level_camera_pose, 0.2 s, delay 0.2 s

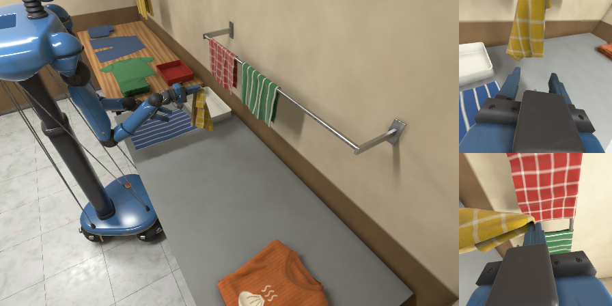R -174 724 1231, 88 -2 47, -2 -100 -1, 3. L -358 910 1246, 95 30 -10, -10 1 -99, 60. Base. Camera 1133, -1 70 72, 100 1 0
R457681558588498547498400499003 L410728561595530490490501401060 B500500500

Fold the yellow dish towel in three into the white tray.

R455681561593504536504400501005 L407728568595528488488500401060
